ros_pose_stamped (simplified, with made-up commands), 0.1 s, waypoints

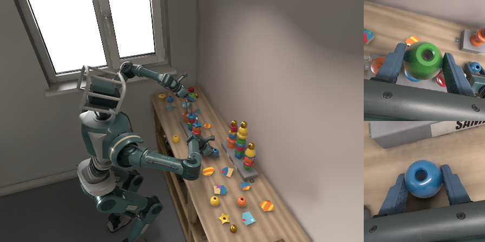R 553 -298 19, 66 -20 -72, -29 -96 0, 47. L 560 -48 291, 67 -21 -72, -30 -95 0, 53. Base. Camera -222 -1103 1166, 43 65 -63, 82 -57 -3
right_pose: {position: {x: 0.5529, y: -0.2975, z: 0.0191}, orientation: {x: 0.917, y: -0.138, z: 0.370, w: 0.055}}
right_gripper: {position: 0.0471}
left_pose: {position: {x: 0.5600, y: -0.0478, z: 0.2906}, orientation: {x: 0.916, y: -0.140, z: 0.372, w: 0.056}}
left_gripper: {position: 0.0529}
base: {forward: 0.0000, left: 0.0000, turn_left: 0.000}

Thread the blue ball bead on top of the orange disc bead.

right_pose: {position: {x: 0.5528, y: -0.2975, z: 0.0198}, orientation: {x: 0.917, y: -0.138, z: 0.370, w: 0.054}}
right_gripper: {position: 0.0132}
left_pose: {position: {x: 0.5601, y: -0.0472, z: 0.2826}, orientation: {x: 0.917, y: -0.139, z: 0.369, w: 0.057}}
left_gripper: {position: 0.0437}
